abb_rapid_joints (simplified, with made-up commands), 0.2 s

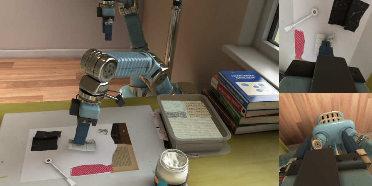R joints -46 23 20 64 -17 112 62, 307 57 881, 0 0 -100, 0 -100 0, 94. L joints 44 23 12 38 -18 92 -42, 451 644 775, 24 11 -96, 0 -99 -12, 2. Torso joints 185. Camera 460 1265 1295, -23 -83 -51, -97 22 8
T_ROB_R: MoveAbsJ [-46.4,22.9,19.7,63.8,-16.9,112.4,62.0], v10, fine, tool0;
T_ROB_R: g_MoveTo 94.0;
T_ROB_L: MoveAbsJ [43.8,23.2,11.9,38.0,-17.7,91.5,-42.1], v10, fine, tool0;
T_ROB_L: g_MoveTo 1.6;
Set_torso [184.7];

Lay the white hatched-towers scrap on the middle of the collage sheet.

T_ROB_L: MoveAbsJ [44.2,23.9,11.8,38.2,-17.5,90.5,-42.3], v60, fine, tool0;
T_ROB_L: g_MoveTo 15.6;
